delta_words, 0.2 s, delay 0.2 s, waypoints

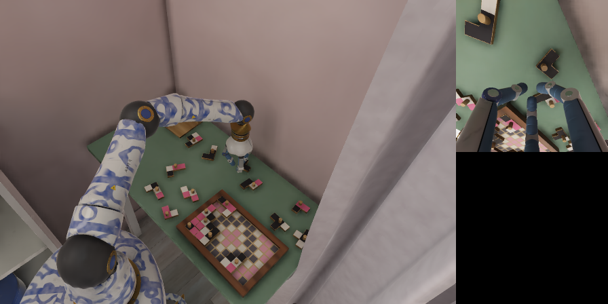R 63 962 742, 0 100 -2, 94 0 -35, 19, tips 0 -17 147, 15 8 147, -15 9 147. Base. Camera 1784, 2 77 64, 100 -3 0

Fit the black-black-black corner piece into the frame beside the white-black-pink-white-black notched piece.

R right 14 down 9 away 36 tipaway 1 close 1t500500500i500501500m500500500 B500500500
